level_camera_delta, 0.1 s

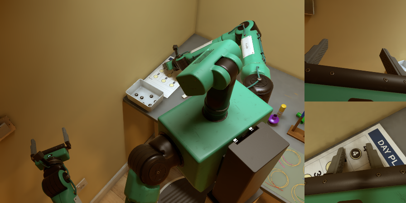R 52 1190 1256, -39 65 65, 86 0 51, 45. L -434 891 551, -37 7 93, 93 -6 37, 110. Base. Camera 1213, -3 78 63, 100 4 0

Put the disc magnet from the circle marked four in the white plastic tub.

R500500500500500500460 L500500500500500500500 B500500500
